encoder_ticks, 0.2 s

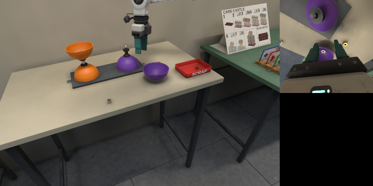R joints 47 73 -99 96 -103 83 11, 764 54 118, -7 7 -100, 64 -77 -10, 50. Torso joints 547. Base. Camera 20 346 461, 74 -27 -61, -38 -93 -5
2587,2875,927,3142,881,2993,2170,50,547,0,0,2048

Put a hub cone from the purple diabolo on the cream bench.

2490,2900,957,3079,875,3003,2200,50,547,0,0,2048
